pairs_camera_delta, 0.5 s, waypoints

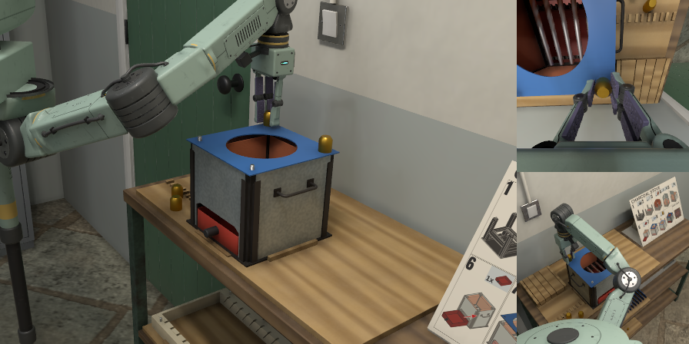R 24 -120 1264, -4 92 38, -56 -34 76, 25. Base. Camera 600, 4 -92 -39

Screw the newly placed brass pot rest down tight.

position x=+0 y=+0 z=+0 rotation rx=-2.2 ry=+53.4 rz=+22.5 grip=-25 | base forward=+0 left=+0 turn_left=+0.0
